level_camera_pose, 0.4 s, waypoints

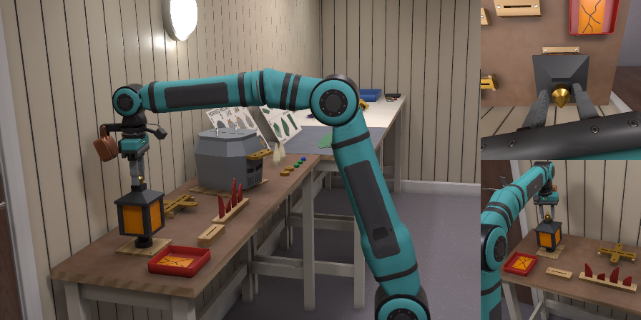R -307 431 1586, 0 100 0, -13 0 -99, 40. Camera 641, -1 24 97, 100 4 0
R423608646500600500487500401040

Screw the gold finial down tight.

R423608646500600500578500437040
